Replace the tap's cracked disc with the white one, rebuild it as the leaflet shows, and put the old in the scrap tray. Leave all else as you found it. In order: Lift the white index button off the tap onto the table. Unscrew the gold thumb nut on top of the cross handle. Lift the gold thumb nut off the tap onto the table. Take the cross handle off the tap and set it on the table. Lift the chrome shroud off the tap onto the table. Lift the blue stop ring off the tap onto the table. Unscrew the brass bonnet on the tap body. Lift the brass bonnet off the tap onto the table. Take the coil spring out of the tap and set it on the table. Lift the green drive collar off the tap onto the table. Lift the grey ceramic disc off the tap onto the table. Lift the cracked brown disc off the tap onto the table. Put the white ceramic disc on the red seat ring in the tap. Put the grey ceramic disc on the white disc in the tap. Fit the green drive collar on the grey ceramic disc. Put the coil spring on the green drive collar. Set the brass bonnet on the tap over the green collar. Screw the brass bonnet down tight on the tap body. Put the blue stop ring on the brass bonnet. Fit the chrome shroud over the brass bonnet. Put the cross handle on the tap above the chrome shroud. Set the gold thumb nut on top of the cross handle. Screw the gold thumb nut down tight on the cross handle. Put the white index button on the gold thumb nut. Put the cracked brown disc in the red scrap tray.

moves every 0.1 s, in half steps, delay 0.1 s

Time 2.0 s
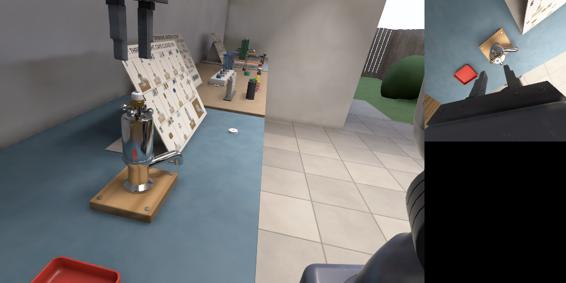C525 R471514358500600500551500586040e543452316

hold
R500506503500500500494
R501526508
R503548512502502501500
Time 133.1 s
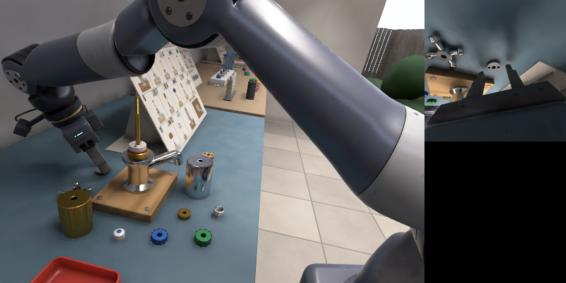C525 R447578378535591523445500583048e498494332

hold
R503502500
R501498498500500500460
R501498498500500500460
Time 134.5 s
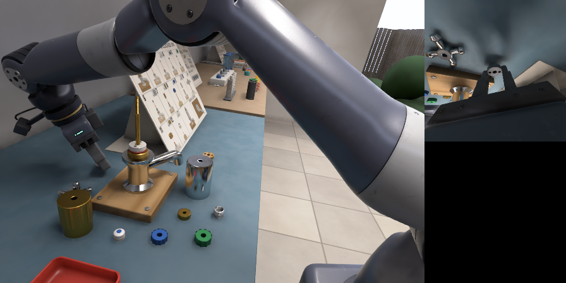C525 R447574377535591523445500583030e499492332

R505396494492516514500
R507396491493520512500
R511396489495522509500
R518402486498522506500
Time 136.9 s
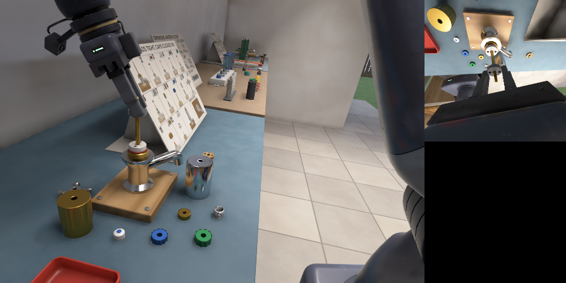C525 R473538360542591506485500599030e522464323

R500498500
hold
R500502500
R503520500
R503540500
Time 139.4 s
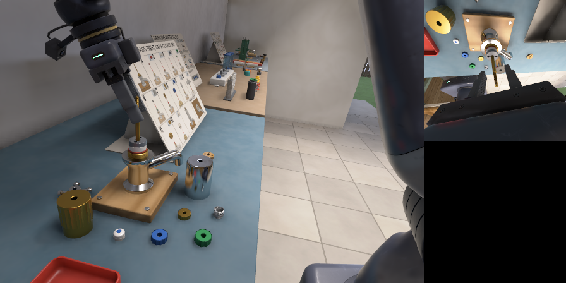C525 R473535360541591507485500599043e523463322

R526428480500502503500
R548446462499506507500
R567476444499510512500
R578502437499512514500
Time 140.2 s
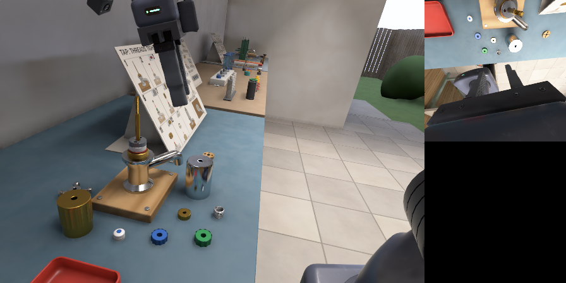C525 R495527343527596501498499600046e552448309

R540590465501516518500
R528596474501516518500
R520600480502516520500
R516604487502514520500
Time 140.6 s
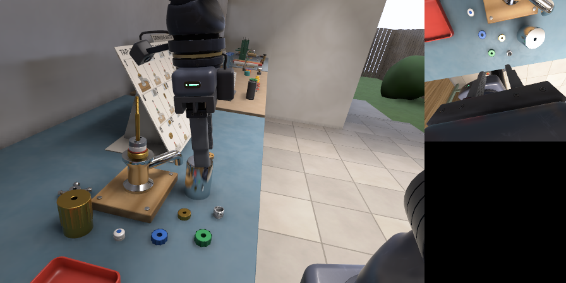C525 R504546335513599499510500600046e561446304

R509606492502512517500
R504598495501508511500
R501580498501504506500
R500552500
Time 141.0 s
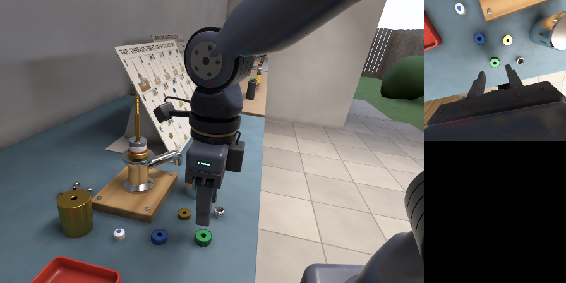C525 R506569332502600500519500598046e554448308

R500522500
R500504500502500501500
hold
hold
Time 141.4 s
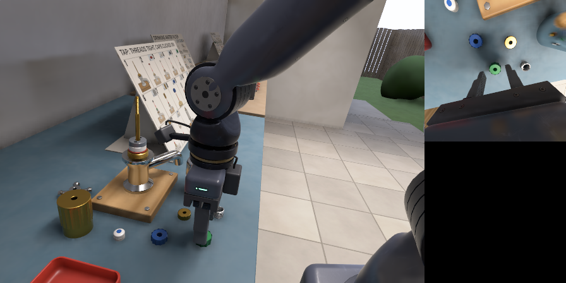C525 R506576332500600500520500598046e549449311

R500512500
R502526501
R502528501
R500520500
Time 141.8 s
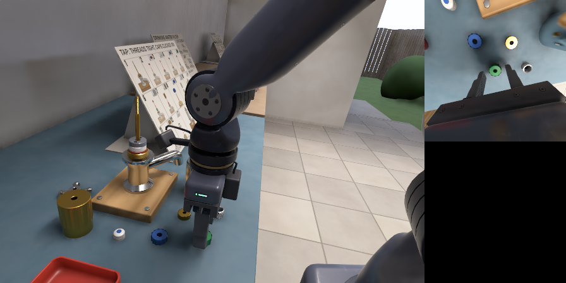C525 R506580333500600500520500598046e545451313

R501510498
hold
hold
R499498502500500500460
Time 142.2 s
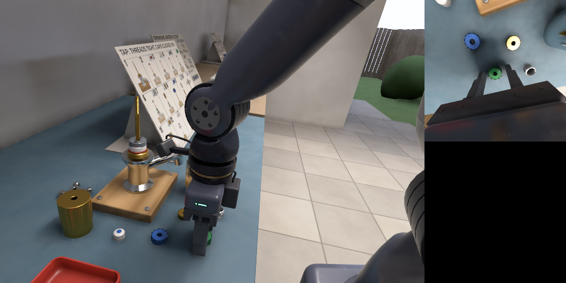C525 R506582332500600500520500598046e544451313

R499500502500500500460
R502500501500500500460
R503500500500500500466
hold
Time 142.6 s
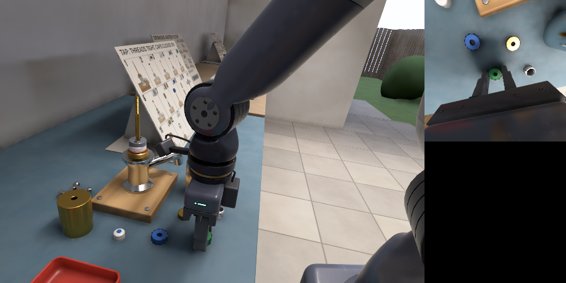C525 R506582333500600500520500598029e544451313

hold
hold
hold
R499474502
R499444502
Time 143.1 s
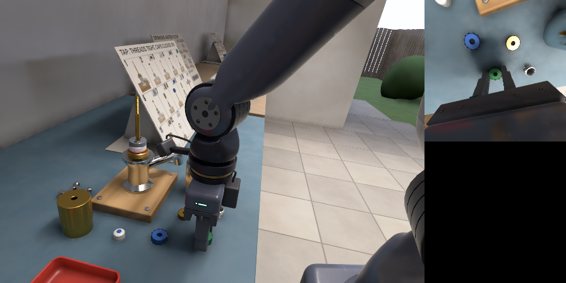C525 R506580333500600500520500598028e546450312

R499420502499504502500
R496406502499508502500
R492398507500510500500
R490398510501512498500
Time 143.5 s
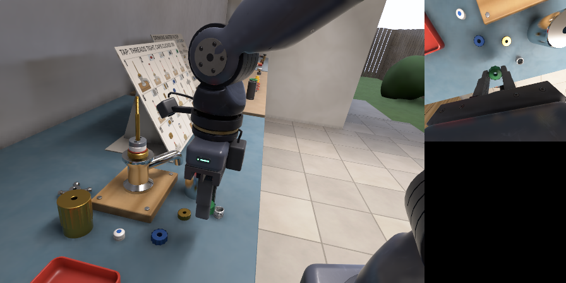C525 R505560333499600500524500597028e561446305

R483402515500514500500
R477402520498516499500
R470406525498516499500
R462410532500516500500
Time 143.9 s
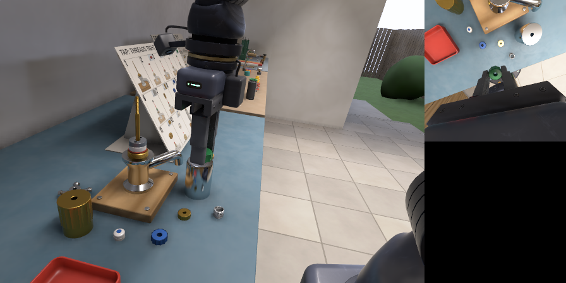C525 R501541336500600500534500594028e568446302

R451420540500514500500
R442436548500514500500
R431454558500516500500
R426470561500516500500
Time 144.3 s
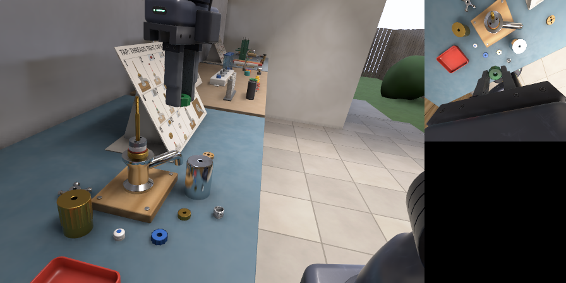C525 R488524347499600500545500589028e559447307

R424490565500512500500
R425508563500510500500
R446524546
R469534526502502501500
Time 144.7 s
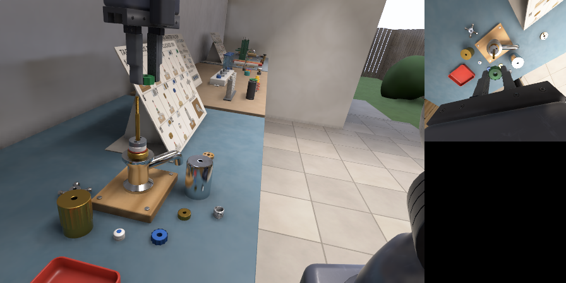C525 R474524358500600499552500586028e547451315

R489532511
R498528503
R500516500
hold
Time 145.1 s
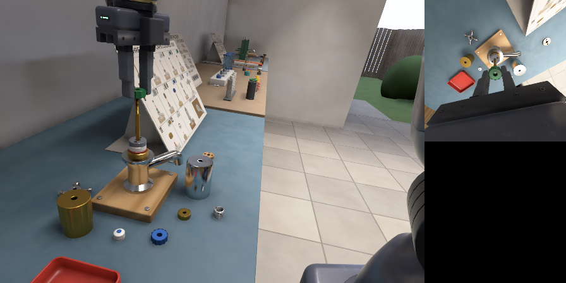C525 R471530360500600500552500586028e541453318

hold
hold
R503522500
R501542498
R500538500
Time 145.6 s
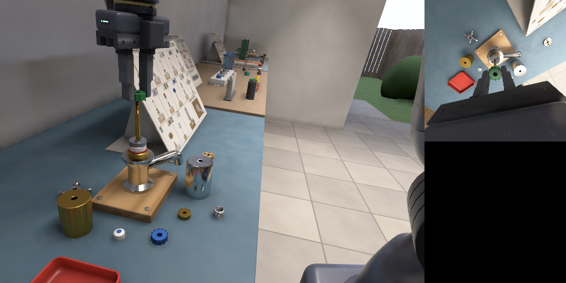C525 R472534360500600500552500586028e540453319

R500524500
R503510500
R503506500
hold
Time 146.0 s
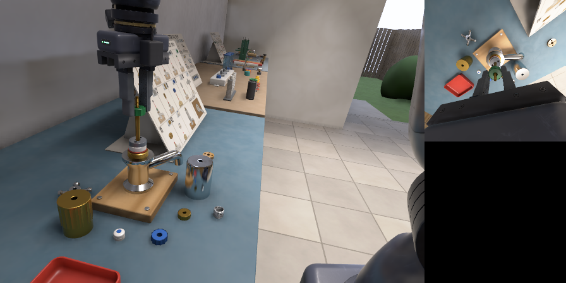C525 R471538360499600500552500586028e540454319

hold
R502504501
R502502501
hold
R500502500
R501502498
hold
R502502497
R504502498
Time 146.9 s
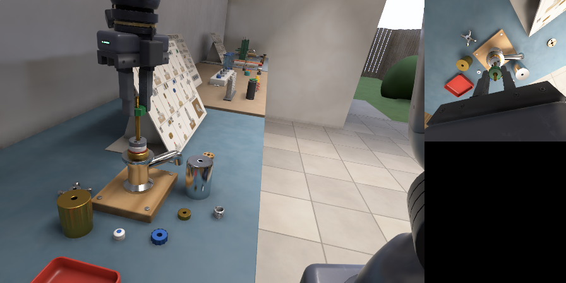C525 R471538360499600500552500586028e540454319

R506502499
R503498502
R500498503
R500498503
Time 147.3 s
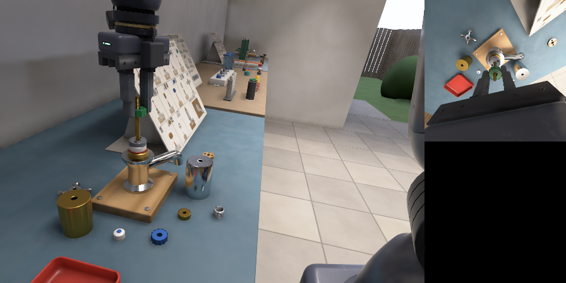C525 R471538360500600500552500586028e540454319

R500500500
R500502500
R501502498
hold
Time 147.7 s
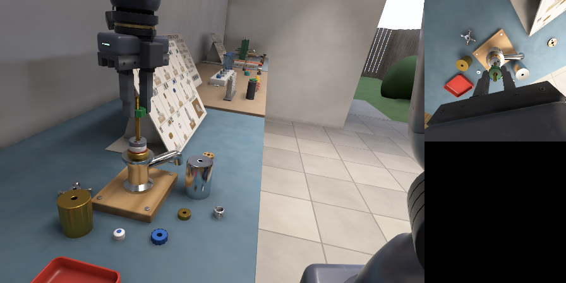C525 R471538360500600500552500586028e539454319

hold
hold
R502518501
R502536501
R500544500
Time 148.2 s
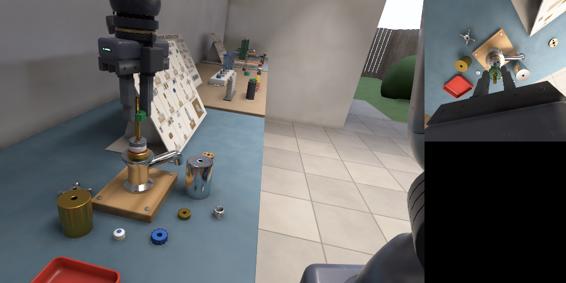C525 R471542360500600500552500586028e538454320

R501546498
R502534501
R503522500
hold
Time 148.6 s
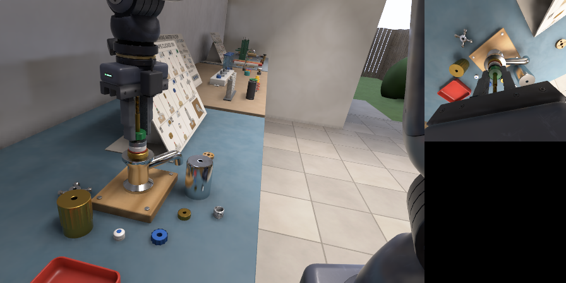C525 R471550360500600500552500586028e536456321

R500502500
hold
hold
R501500498500500500514
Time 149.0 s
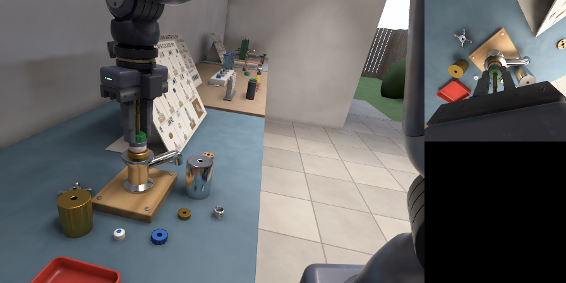C525 R471551360500600500552500586028e536456321

hold
hold
R502498501
R502496501
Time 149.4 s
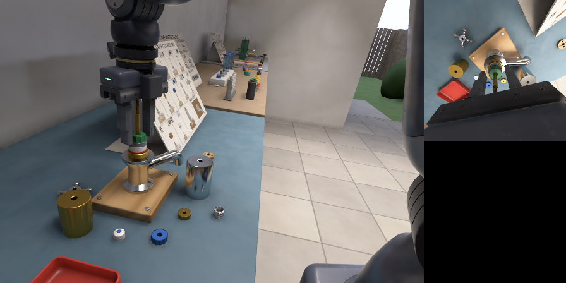C525 R471551360500600500552500586042e536456321

R502482501
R500464500
R501444498
R501430498
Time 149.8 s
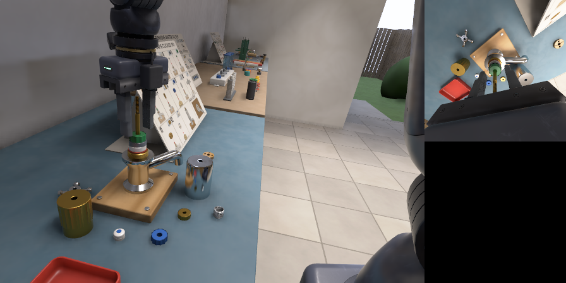C525 R471543360500600500552500586042e538455320

R500424500
R503424500
R519428495500502500500
R543436488500506500500
